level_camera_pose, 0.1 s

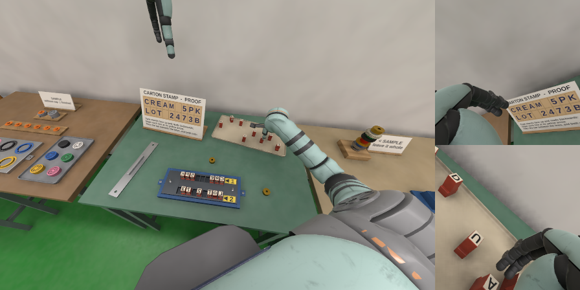R 246 518 493, 0 100 0, 37 0 93, 27, tips 12 19 105, 20 59 105, 6 59 105. L -102 101 347, 0 100 0, 39 0 -92, 81, tips 13 10 103, 20 -89 104, 5 -89 105. Base. Head -23 47. Camera 571, 2 77 63, 100 -3 0
R562630373500600500537500593027t500500500i500500500m500500500 L474525337500600500539500408081t500500500i500500500m500500500 B500500500 E500500

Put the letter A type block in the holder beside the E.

R561633374500600500537500593027
